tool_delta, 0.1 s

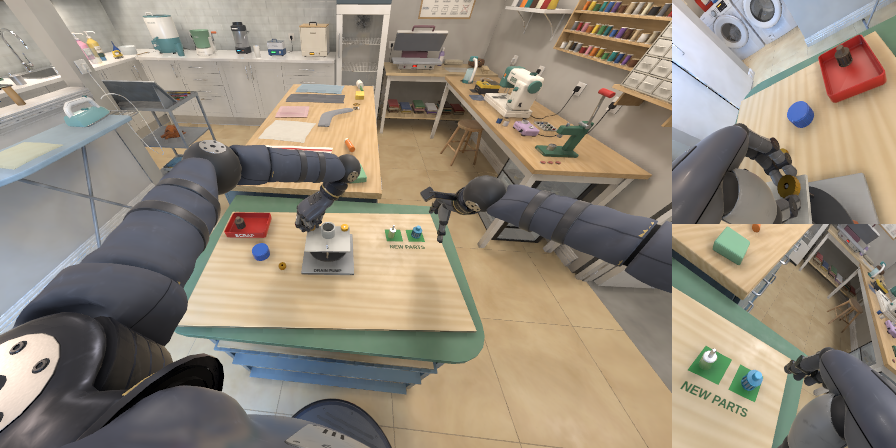R 300 479 466, 0 100 0, 14 0 99, 96, tips 15 -12 123, 21 106 124, 4 106 125, -13 107 122, -28 104 102. L -77 513 491, 0 100 1, 95 0 33, 15, tips 15 -32 124, 24 -62 125, 6 -62 124, -10 -43 56, -22 -42 51. Base. Head 22 46. Camera 646, 0 72 70, 100 0 0

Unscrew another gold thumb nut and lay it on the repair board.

R501499499500500500500 L500497493499499505487t500501500i500501500m500501500r500500500l500500500 B500500500
